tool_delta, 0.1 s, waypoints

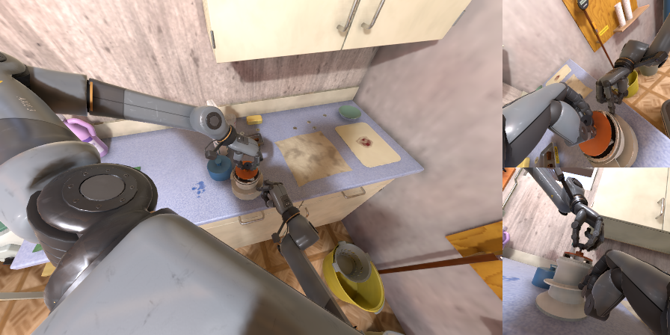R 37 581 317, -58 56 58, -7 -75 65, 0, tips 24 44 81, 24 49 124, 6 44 75, -13 40 67. L -12 481 357, -1 100 -1, -100 -1 -9, 19, tips 17 -27 124, 25 -61 125, 6 -65 124, -14 -43 56. Base. Head 30 54. Camera 644, 0 81 59, 100 0 0

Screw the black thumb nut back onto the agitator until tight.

R500500500501500500500t500500500i500503500m500499500r500499500 L501500502501500500486t501487497i500508498m500508498r500500500 B499500500 E498500
